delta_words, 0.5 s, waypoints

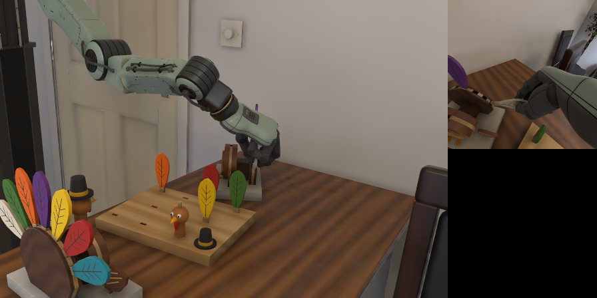R 91 336 960, 6 90 43, 99 0 -14, 1, tips 19 45 149, 32 64 150, 8 66 149, -14 51 67. Camera 477, 1 32 95, 100 -4 0

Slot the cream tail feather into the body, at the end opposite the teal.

R right 1 down 3 away 8 close 1t503520493i497489495m499492497r500500500
